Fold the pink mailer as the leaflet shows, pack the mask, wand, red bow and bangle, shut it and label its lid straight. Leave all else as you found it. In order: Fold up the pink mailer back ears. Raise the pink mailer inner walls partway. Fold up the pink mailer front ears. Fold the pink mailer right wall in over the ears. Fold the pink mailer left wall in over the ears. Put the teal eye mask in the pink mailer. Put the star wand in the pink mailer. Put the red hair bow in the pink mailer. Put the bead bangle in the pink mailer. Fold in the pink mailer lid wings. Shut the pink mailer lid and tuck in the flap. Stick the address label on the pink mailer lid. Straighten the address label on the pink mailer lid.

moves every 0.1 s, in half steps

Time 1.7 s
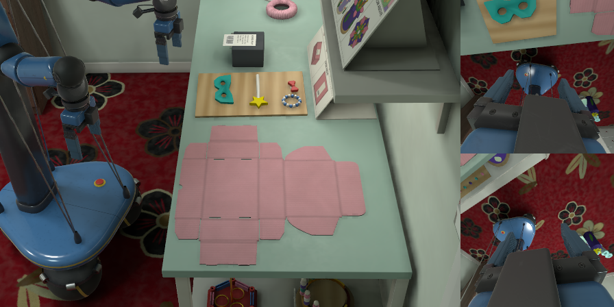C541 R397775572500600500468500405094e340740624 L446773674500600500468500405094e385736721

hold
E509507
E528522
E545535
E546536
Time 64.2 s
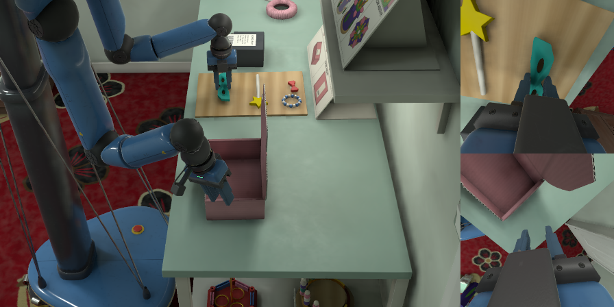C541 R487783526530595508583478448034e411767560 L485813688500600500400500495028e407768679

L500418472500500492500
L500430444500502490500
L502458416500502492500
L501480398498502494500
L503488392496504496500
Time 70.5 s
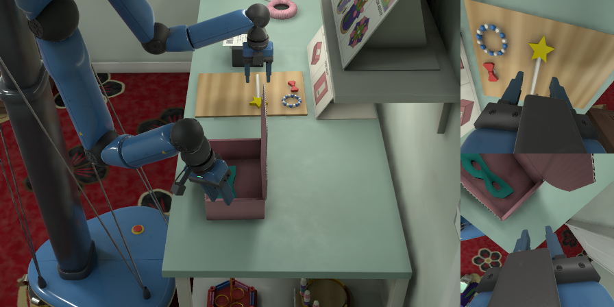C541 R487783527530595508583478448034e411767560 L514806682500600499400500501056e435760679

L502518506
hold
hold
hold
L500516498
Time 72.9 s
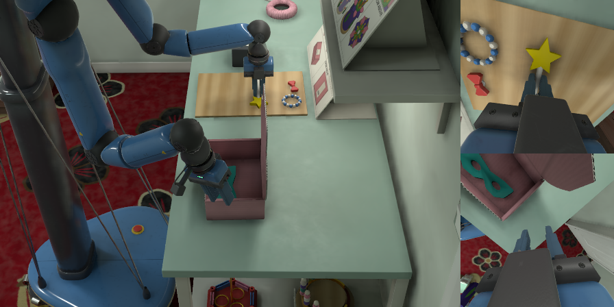C541 R487783526530595508583478448034e411767560 L514818681500600500400500501010e434761679

hold
hold
hold
L500466500
L498432498
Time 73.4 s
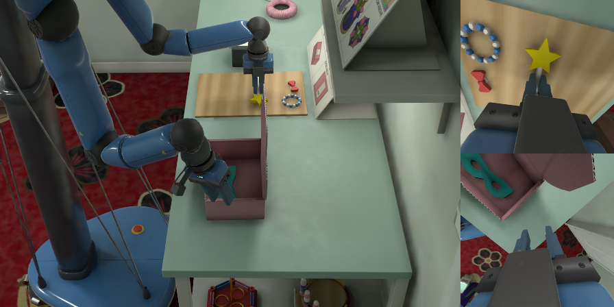C541 R487783526530595508583478448034e411767560 L514815681500600500400500501010e434761679

L492418478500500498500
L482420452
L472444426500500498500
L466472404500500496500
L461486396500500496500
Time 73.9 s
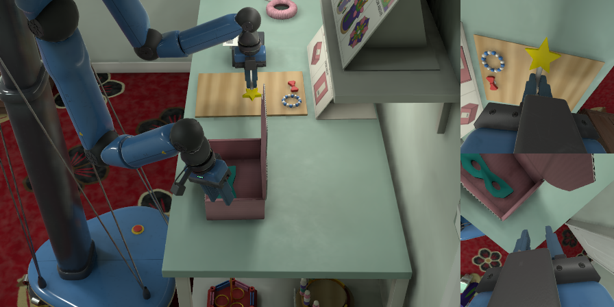C541 R487783526530595508583478448034e411767560 L507798663504600500400504501010e430763674

L459488394500500496500
L459488396498500496500
L461490396498500494500
L467490394
L473492390498500496500
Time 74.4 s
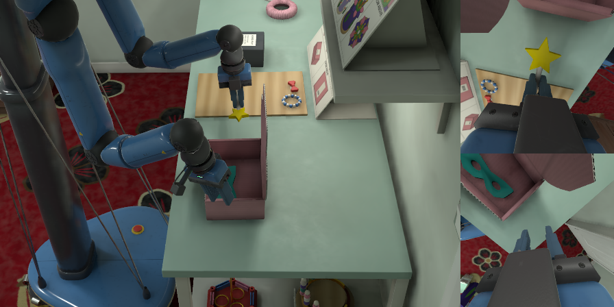C541 R486783526530595508583478448034e411767560 L497795634508600500400508501010e424764666

L487494388
L499498388
L507498388
L509498388500500498500
L509498386
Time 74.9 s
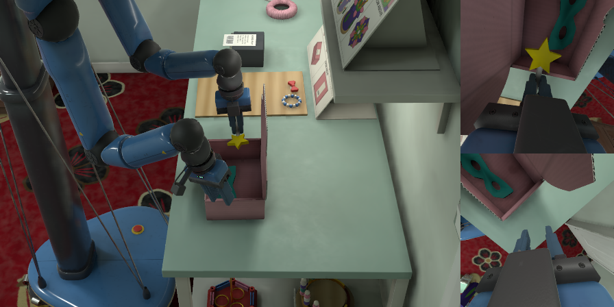C541 R487783526530595508583478448034e411767560 L497795603510600501400510500010e430759652

L507498388
L507500388
L509506390
L510532408498500498500
L508560432
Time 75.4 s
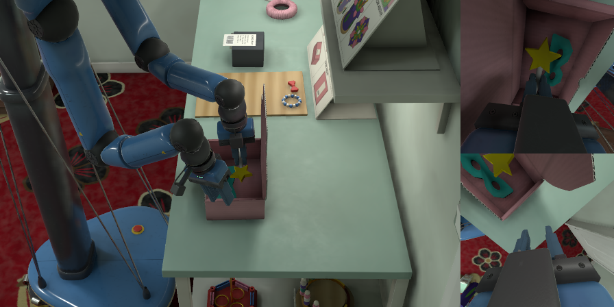C541 R487783526530595508583478448034e411767560 L498800575510600501400510500010e438747634

L504576464
L502576488
L502564500
L502544502
L502522502
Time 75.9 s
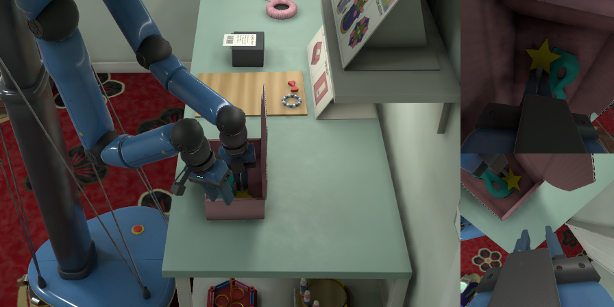C541 R487783526530595508583478448034e411767560 L499816571510599500401510500010e440742630

hold
L500502502
hold
L500500502500500500535
hold
hold
